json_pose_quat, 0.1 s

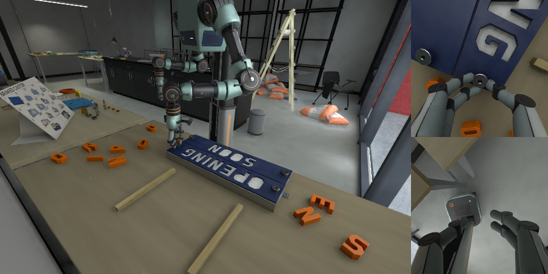R 240 -262 106, 0 0 -100, -17 -99 0, 38, tips 0 -28 145, 12 27 146, -12 27 146. L 313 340 63, -4 -4 -100, 65 76 -6, 13, tips 0 19 144, 12 -17 147, -12 -5 144. Base. Camera 503 1051 479, -38 -80 -46, -91 42 3
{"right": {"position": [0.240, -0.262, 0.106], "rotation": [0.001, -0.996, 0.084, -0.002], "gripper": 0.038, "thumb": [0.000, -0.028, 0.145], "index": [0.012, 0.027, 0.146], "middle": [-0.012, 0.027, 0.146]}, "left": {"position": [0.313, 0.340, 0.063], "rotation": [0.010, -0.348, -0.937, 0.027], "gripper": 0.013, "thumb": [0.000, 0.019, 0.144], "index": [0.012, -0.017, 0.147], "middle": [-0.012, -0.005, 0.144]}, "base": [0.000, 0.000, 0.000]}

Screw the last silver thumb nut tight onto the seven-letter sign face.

{"right": {"position": [0.240, -0.261, 0.106], "rotation": [0.001, -0.996, 0.084, -0.003], "middle": [-0.012, 0.028, 0.146]}, "left": {"position": [0.312, 0.341, 0.065], "rotation": [0.011, -0.349, -0.937, 0.026], "gripper": 0.016, "thumb": [0.000, 0.021, 0.144], "index": [0.012, -0.019, 0.147], "middle": [-0.012, -0.007, 0.144]}}
